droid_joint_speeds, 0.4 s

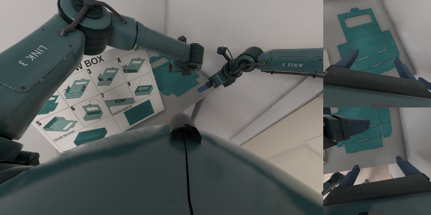R joints 93 39 -120 90 -89 35 5, 552 -154 868, 30 32 -90, 72 -69 -1, 106. L joints 92 -4 -122 67 -117 60 99, 606 -26 890, 60 10 -80, 18 -98 1, 103. Torso joints 416. Base. Head 7 57. Camera 99 8 1331, 54 7 -84, 12 -99 0

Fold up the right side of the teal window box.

[-0.08, -0.06, 0.01, -0.12, -0.11, -0.15, 0.15, 0.17, -0.10, 0.05, -0.04, -0.10, -0.04, -0.08, -0.02, 0.34, 0.000, 0.000, 0.000, 0.000, 0.00, 0.00]
